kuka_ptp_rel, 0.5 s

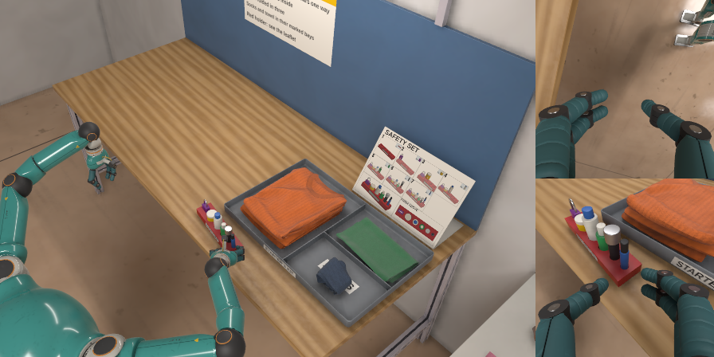R joints 115 86 -85 114 -117 34 -48, 649 -189 86, 70 38 -60, 50 -86 4, 41, tips 0 -29 146, 12 28 147, -12 29 147. L joints 127 78 -72 71 -80 110 -149, 580 364 181, 0 0 -100, -99 -11 0, 42, tips 0 30 146, 12 -29 147, -12 -29 147. Torso joints 335. Base. Camera -196 -975 1488, 59 43 -68, 58 -81 -1

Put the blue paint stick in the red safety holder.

R: PTP_REL {A1 2.71, A2 8.28, A3 2.09, A4 6.12, A5 8.51, A6 3.18, A7 -3.26}
R: GRIP(54.8)
R: SET_thumb({thumb_x 0.0, thumb_y -6.2, thumb_z 0.0})
R: SET_index({index_x 0.0, index_y 5.8, index_z 0.1})
R: SET_middle({middle_x 0.0, middle_y 6.2, middle_z 0.1})
L: GRIP(41.7)
